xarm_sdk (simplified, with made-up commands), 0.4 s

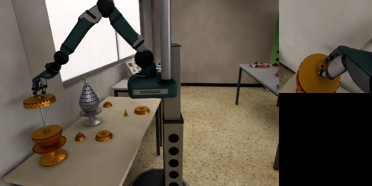R 628 207 405, 7 36 -93, 99 -15 2, 13, tips 15 27 124, 15 66 125, 7 45 62. Base. Camera -9 1052 677, 10 -94 -31, -99 -8 -6
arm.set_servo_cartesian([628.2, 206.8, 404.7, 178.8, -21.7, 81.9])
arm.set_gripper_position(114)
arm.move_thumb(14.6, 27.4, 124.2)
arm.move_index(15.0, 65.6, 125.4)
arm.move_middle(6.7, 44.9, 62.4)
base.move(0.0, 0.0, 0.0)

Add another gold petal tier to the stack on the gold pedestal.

arm.set_servo_cartesian([631.1, 212.1, 402.6, 178.4, -22.0, 82.2])
arm.set_gripper_position(0)
arm.move_thumb(15.7, 42.3, 120.2)
arm.move_index(17.3, 50.4, 121.1)
arm.move_middle(6.7, 44.9, 62.3)
